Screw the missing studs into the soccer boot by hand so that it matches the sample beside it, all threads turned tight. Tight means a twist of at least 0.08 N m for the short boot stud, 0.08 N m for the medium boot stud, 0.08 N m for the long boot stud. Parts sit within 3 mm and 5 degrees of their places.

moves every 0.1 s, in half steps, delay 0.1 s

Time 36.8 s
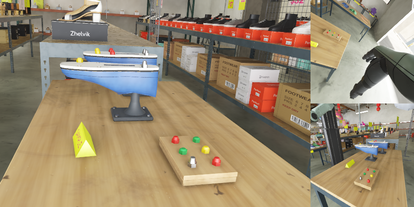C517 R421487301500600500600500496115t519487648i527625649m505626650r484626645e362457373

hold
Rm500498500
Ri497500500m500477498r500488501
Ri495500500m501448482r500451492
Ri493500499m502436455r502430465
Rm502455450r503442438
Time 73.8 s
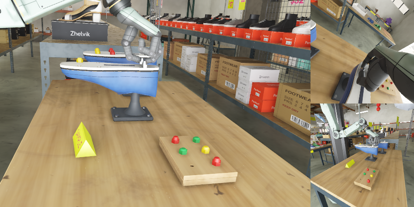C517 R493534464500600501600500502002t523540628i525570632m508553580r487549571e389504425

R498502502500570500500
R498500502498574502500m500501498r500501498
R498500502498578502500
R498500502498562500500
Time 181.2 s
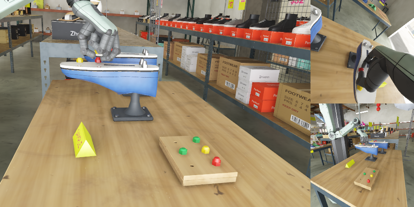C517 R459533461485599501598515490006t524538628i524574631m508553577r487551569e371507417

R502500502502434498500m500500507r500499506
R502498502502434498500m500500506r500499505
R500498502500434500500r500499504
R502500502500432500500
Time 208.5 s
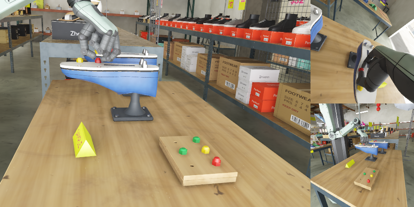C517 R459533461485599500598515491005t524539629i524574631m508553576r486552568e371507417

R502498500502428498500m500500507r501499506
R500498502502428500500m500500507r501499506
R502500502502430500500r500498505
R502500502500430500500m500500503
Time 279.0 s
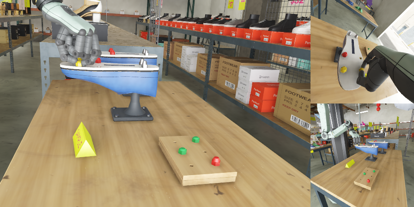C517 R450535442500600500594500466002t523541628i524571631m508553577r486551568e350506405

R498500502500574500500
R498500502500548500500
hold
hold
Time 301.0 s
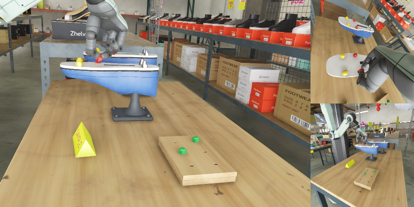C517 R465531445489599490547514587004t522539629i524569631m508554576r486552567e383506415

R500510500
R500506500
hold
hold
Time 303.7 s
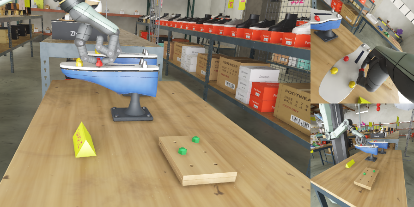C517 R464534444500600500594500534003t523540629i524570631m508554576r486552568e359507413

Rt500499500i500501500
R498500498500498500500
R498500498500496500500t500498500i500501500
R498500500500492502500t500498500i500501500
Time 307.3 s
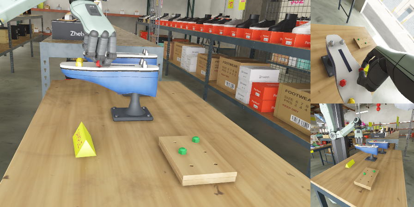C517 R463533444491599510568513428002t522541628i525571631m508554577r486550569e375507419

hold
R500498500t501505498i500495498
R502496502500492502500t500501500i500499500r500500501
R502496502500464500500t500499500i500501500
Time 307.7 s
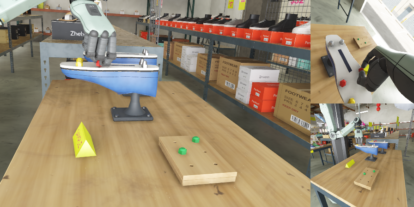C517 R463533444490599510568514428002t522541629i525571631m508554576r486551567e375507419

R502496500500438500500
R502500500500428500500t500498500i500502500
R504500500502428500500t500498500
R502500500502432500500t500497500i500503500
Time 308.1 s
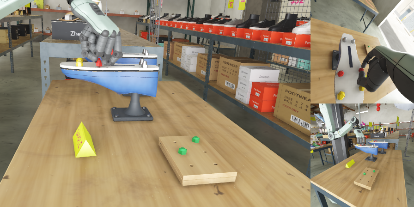C517 R463533444486599504593514466004t522540629i525573631m508554576r486551568e371507416

R502500500500434498500m500499505r500498504
R502500502500434498500i499502500m500500507r500499506
R502500502502436500500m500500507r500499506
R502500500502436500500m499500507r500499506
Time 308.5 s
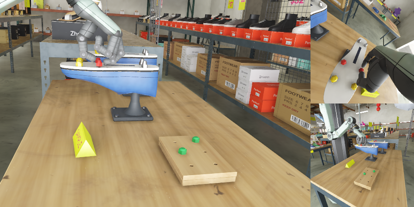C517 R464533444486599497598514516008t522537629i524575631m508553582r486550573e368507415

R502500502502436500500m499499506r500499505
R502500502500434500500r500499504
R502500502500430500500m500500502
R500500502500428500500
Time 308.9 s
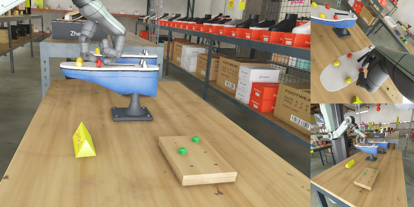C517 R464533444489599491577514562008t522537629i524576631m508552589r486548579e372507415

R500500502500432502500
R500500500500456502500m500500501
hold
R500498500
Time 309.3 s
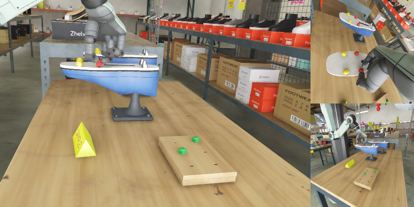C517 R465533444493599487546514587008t522537629i524576631m508552589r486548579e380506415

hold
R500500500t501501500i500498500
R500504500t500504500i500494500
R500506500502502500500t500504500
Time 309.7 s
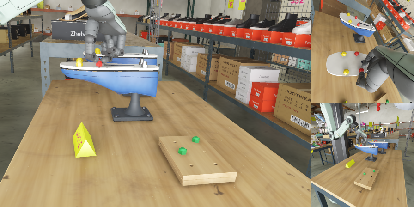C517 R465533444493599487547515587007t522538629i524575631m508552590r486548579e381506415

R498504500502504500500t500503500i500494499
R498500498500508500500t500503500i500499499
R498500498500536500500t501501499i501496498m500500499
R498502496500566500500t501504497i502492496m500500496r500500497
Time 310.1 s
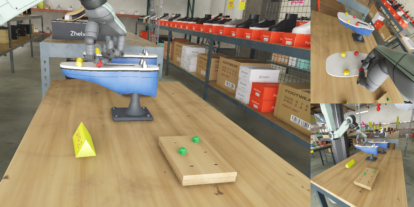C517 R465533444492599488553514584002t522541629i524571631m508552590r486548579e380506415

R498502496500574500500t501508495i502489494r500500496
R496500496498574500500m500500496
R496500498498574500500t501509496i502488495m500500496r500500497
R496500498500572498500m500500496r500500497
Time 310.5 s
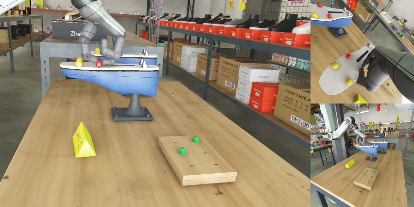C517 R464534444487599494589515542002t523541628i524571631m508552585r486548576e371507415

R494500498500570498500m500500496r500500497
R494502500498570500500i502489494m500500496r500501497
R494502500498570502500t500509495m500500496r500501497
R494502500500570500500
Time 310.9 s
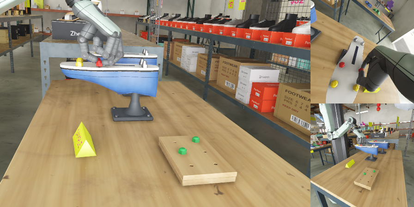C517 R464533444486599502599514490002t523541629i524570632m508552579r486549572e367507415

R494502500500572500500m500501497r500501497
R496502502500576502500
R496500502498574502500
R496500502498548502500m500501499r500502499
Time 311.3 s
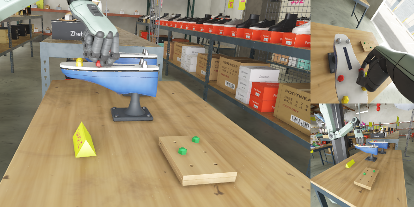C517 R463534444489599509578514439002t523540629i524570631m508553576r486550568e372507417

hold
R500500502500502500500
R500500502500500500500
hold
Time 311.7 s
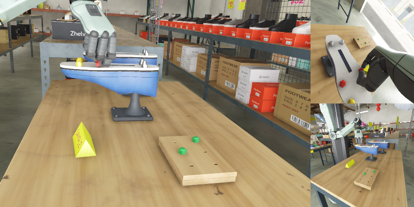C517 R463534444491599510568514428003t523540629i524570631m508554575r486552567e375507419

Rt500508496i502491495
R500498502t500503499i501496499
R500496502500494500500t500499500i500501500
R502496502500466500500
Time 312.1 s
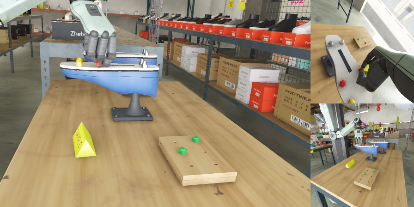C517 R463533444491599510568514428002t523541629i525570632m508554575r486552567e375507419

R502496502500436500500t500498500
R500498500502424500500t500497500i499504500m500499503r500499502
R502500498502424500500t500496500i499505499m500499506r500498505
R502500500500426500500t500498500
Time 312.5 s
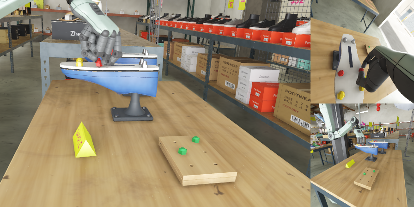C517 R463533444486599505593514467006t523538628i524573631m508554577r486551569e370507416

R502500502500428498500m500499507r500499506
R502500502502430498500t499500500m500499506r500499506
R502500500502430500500t499500500m500500506r500499506
R502500500500430500500i500499500m500500503
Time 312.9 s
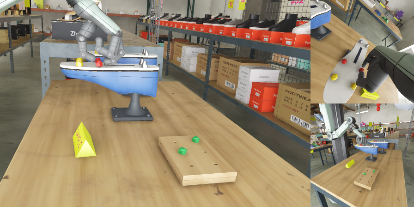C517 R464533444486599497597514521009t522537628i523576631m508552586r486549577e367507415

R502500502500430500500m500500503
R502500502500426500500
R502500502500422500500r500500501
R500500502500420500500
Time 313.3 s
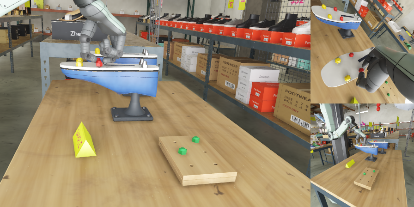C517 R464533444490599490570514570008t522537628i524576631m508552589r486549579e373507415

R500500502502420502500
R500500502502448502500
R502500500500482500500
hold
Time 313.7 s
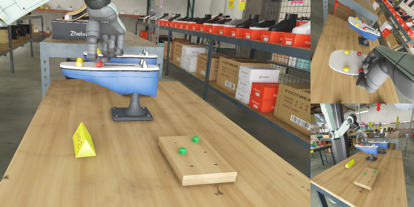C517 R465533445496599487531513594008t522537629i524576631m508552589r486549580e383506415

R498498500
R498500500t500501500i500499500
R500504500t500504500i500495500
R498506500500502502500i501495500
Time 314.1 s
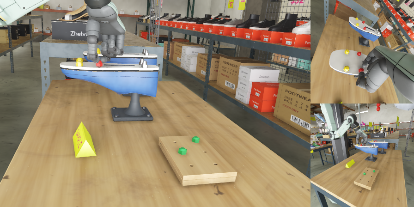C517 R465533444496599487531514594007t522537629i524575631m508552589r486549580e384505415

R498504500t500503500i501495500
R500502500500506500500t500502500i500499500
R500500498498536500500t500502500
R500500496498568500500t500499500i500498499
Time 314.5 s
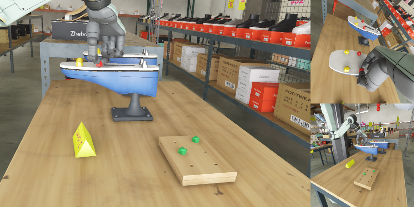C517 R465534445494599487537514592002t522541629i524572631m508552589r486549580e383506415

R498500496500580500500t501503498i501494497m500500498r500500498
R498500496500580498500t501507496i502490495m500500496r500500496
R498500496500576498500t501509495i502489494
R496500496500572500500i502488494m500500496r500500497
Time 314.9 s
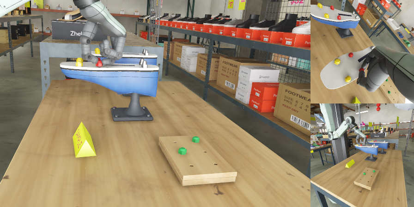C517 R464534444488599492582515555003t522540629i524572631m508552586r486549577e373507415

R496500498498570500500m500500496r500500497
R496500498498570500500m500500496r500500497
R496500498500570498500m500500496r500500497
R494500498498570500500m500500496r500501497
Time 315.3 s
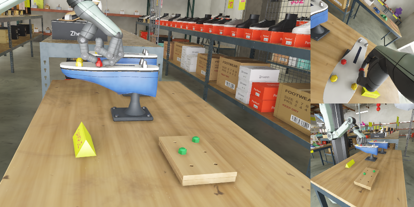C517 R464534444485599500599515505003t523540628i524572631m508552581r487549573e368507415

R494500498498572500500
R494500500500574500500m500501497r500501497
R494500500500576500500
R494500500498574502500m500501498r500501497
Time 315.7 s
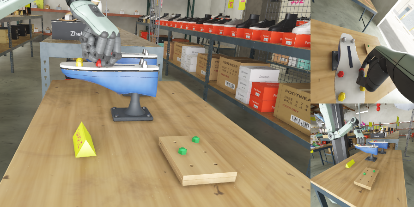C517 R463534444488599507586514451003t523540628i524572631m508553577r486550570e370507416

R496500502498548502500
R498500502500518502500
hold
hold
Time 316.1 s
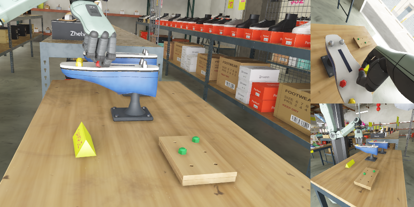C517 R463534444490599510567514427003t523541628i524571631m508554576r486551567e375507419

R498496502500496500500t500507497i502491496r500501500
R500494502500490500500t500503499i501496499
R500494502500462500500t500499500i500500499r500499500
R502496502500434500500i500501500r500499500
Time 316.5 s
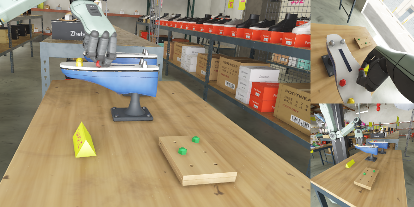C517 R463533444489599509572514432002t523541628i524571632m508554576r486552567e375507419

R502498500502424500500t500497500
R504498500502422500500i500502500
R502500502500426500500t500497500i499503499
R502500502502428500500i499503499m500500501r500500501
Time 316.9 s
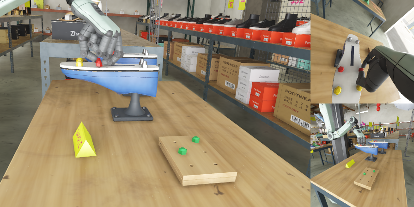C517 R463533444485599502597515482006t523539628i524573631m508554576r486551567e369507415

R502500500502428500500m500499506r500499505
R502500500502430498500t499500500i500501500m500500507r500499506
R502500502502430498500m500500507r500499507
R502500502502428500500m500500507r500499506
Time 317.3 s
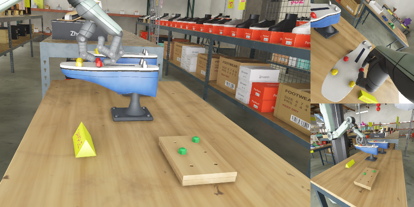C517 R464533444486599495593515535008t523537628i523576631m508553582r487550573e368507415

R502500502500426500500m500499506r500499505
R502500502500424500500r500499504
R500500502500420502500m500500502
R500498502500416502500r500500501
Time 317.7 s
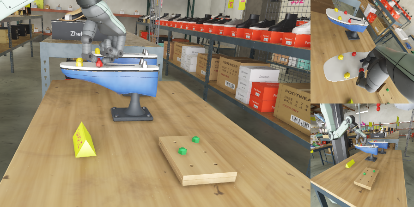C517 R464533444492599488558514580008t522537628i524576631m508552589r487548579e376507415

R502498502502430502500
R502500502502464502500
hold
hold
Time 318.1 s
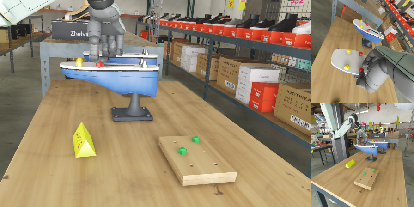C517 R465533445496599487521514597008t522537628i524576631m508552589r487548580e386505416

R498502498500502498500i500498500
R500506498498504498500t500504501i501495500
R500504500
R500500500500508500500t500503500i501495500
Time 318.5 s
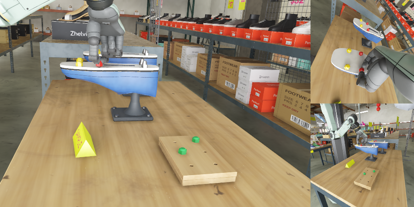C517 R465534444497599486523514596004t522539629i524573631m508552589r487548580e385505416

R500500498500538500500t500503500i500499500
R498500496500572500500t500498499
R498500496500582500500t500501498i500496497m500500499r500500499
R498500496500580498500t501505497i501491496m500500496r500500496
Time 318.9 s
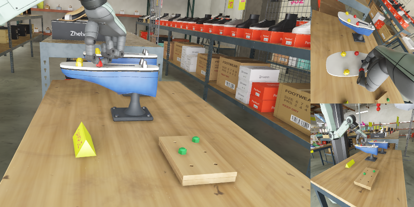C517 R464534444492599488556515582003t522540629i524573631m508552589r487548580e380506415

R498500496500578498500t501509496i502489494
R498500496500574500500m500500496r500500496
R498500496500572500500t501510496i502488494m500500496r500500497
R496500496498570498500m500500496r500500497
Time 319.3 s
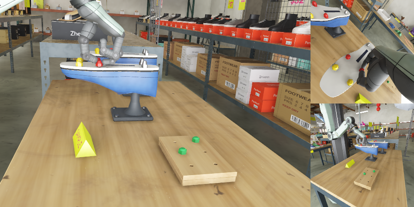C517 R464534444486599495592515537003t523540628i524572631m508553584r487548575e370507415

R496500496498568498500m500500496r500501497
R496502496500570500500m500500496r500501497
R496502498500572500500
R496502498498572500500m500500497r500501497
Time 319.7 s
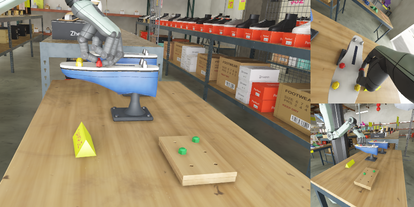C517 R464534444486599502598514485002t524541628i524572632m508553579r487549571e367507415

R496502498498572500500
R496502498500576500500m500501498r500501498
R496500500500566500500
R498500500500536502500m500501499r500502499
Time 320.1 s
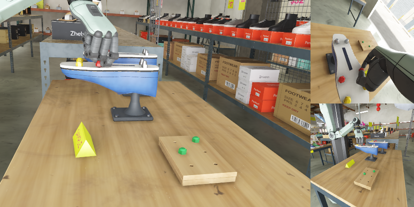C517 R463534444490599509574513434003t524541628i524572631m508553576r487550568e373507418

hold
R498500500500500500500
hold
Rt499506497i501493496
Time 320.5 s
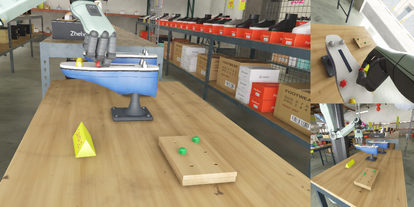C517 R463534444491599510567513427003t524541628i524572631m508554576r487552567e375507419

R498498500500498500500t500501500i500499500
R500496500500484500500t500499500i500501500
R502496500500454500500
R502496498500430500500t500498500i500502500
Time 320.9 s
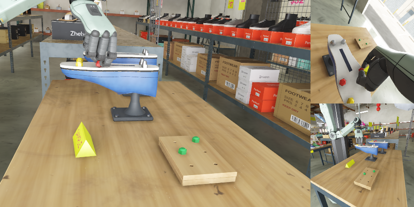C517 R463533444490599509574514434003t524541628i524572632m508554576r487552567e375507419

R502498500502424500500t499496500i499504499m500499505r500498504
R502500500502424500500t499497500i500503499m500499507r500497508
R504500502500426500500m500500507r500497508
R504498502500428498500m500500507r500499506
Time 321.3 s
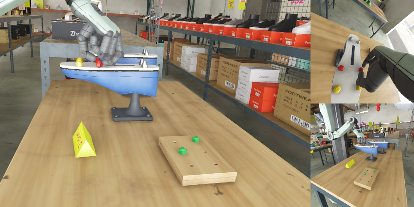C517 R463533444485599501598515485008t523537628i524576631m508553581r487549573e369507415

R502500502502430498500t499500500m500500506r500499504
R502500502502430500500m500499505r500500503
R502498502502428500500
R502500502502428500500r500500501
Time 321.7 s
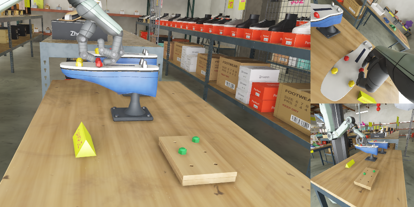C517 R464533444487599494591514539008t522537629i524576631m508552589r487548579e369507415

R502500502500426500500
R502500502500424500500
R500500502500420502500
R500500502500418502500
